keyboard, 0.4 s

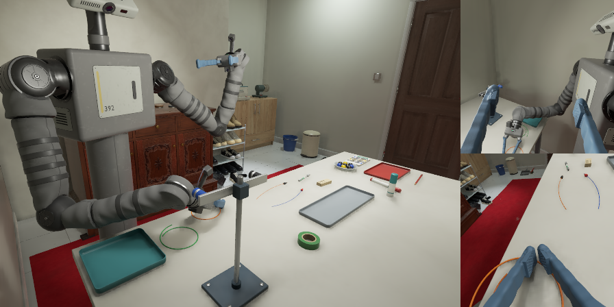R -28 462 844, 46 52 72, 85 -1 -53, 3. L -62 -18 1073, -41 7 -91, -91 10 41, 124. Camera 481, 1 31 95, 100 -2 0

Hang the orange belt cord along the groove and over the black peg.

R> z3
